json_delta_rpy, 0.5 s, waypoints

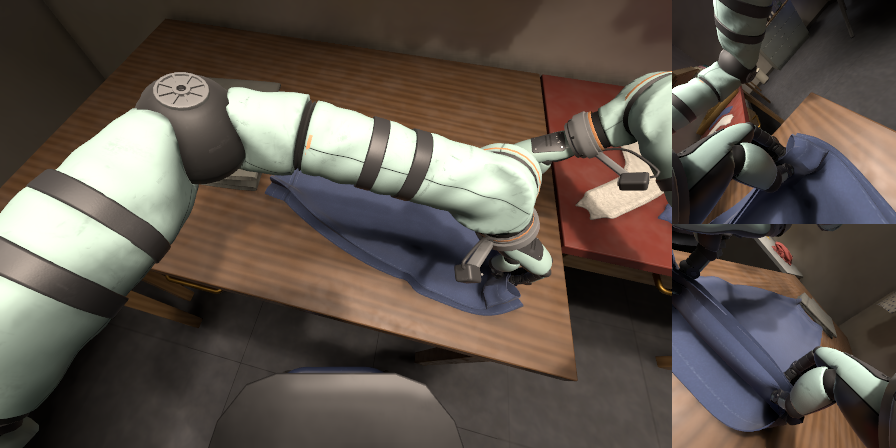R 514 -299 800, 1 1 -100, 25 97 1, 0, tips 13 35 103, 16 47 104, 4 47 103. L 345 -248 800, 1 1 -100, 25 97 2, 0, tips 12 -40 101, 18 -48 104, 4 -48 104. Base. Head 0 46. Camera 217 -2 1213, 46 0 -89, 0 -100 0

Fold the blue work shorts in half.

{"right": {"position": {"x": 11.1, "y": 41.4, "z": 42.7}, "rotation": {"roll": -5.3, "pitch": 1.4, "yaw": -0.1}, "thumb": {"thumb_x": 4.4, "thumb_y": 30.3, "thumb_z": -18.1}, "index": {"index_x": 0.3, "index_y": -18.9, "index_z": -9.7}, "middle": {"middle_x": 0.1, "middle_y": -10.2, "middle_z": -4.6}}, "left": {"position": {"x": 11.3, "y": 40.8, "z": 41.8}, "rotation": {"roll": -5.6, "pitch": 1.4, "yaw": 0.0}, "thumb": {"thumb_x": 5.3, "thumb_y": -24.3, "thumb_z": -15.2}, "index": {"index_x": -1.2, "index_y": 20.4, "index_z": -10.5}, "middle": {"middle_x": -0.1, "middle_y": 9.3, "middle_z": -4.5}}, "base": {"forward": 0.0, "left": -0.1, "turn_left": 0.0}, "head": {"pan": -0.1, "tilt": -0.1}}
